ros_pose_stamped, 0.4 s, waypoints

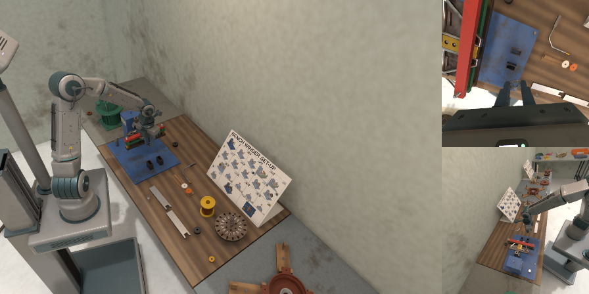R 401 252 1024, 0 -1 -100, 70 -71 1, 22. Base. Camera 311 -853 2033, 30 67 -68, 94 -33 9
pose: {position: {x: 0.4014, y: 0.2519, z: 1.0242}, orientation: {x: 0.926, y: 0.378, z: 0.000, w: 0.003}}
gripper: {position: 0.0218}
base: {forward: 0.0000, left: 0.0000, turn_left: 0.000}

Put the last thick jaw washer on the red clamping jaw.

pose: {position: {x: 0.3277, y: 0.3172, z: 1.0673}, orientation: {x: 0.984, y: 0.176, z: 0.000, w: 0.000}}
gripper: {position: 0.0000}
